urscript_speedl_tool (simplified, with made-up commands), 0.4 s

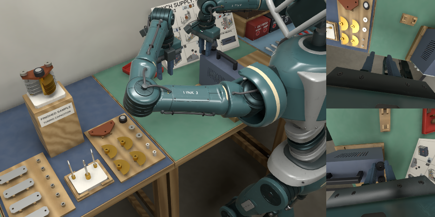R 136 811 1242, 0 100 1, -69 -1 72, 22. L -25 730 991, 0 100 0, 82 0 57, 34. Base. Camera 1001, -3 67 74, 100 4 0

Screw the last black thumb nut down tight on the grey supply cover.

right: speedl(in_tool([0.000, 0.000, 0.000, 0.00, 0.00, -0.01]), a=5)
right: rq_move(173)
left: speedl(in_tool([0.000, 0.000, 0.000, 0.00, 0.00, 0.00]), a=5)
left: rq_move(177)
set_base([0.000, 0.000, 0.000])
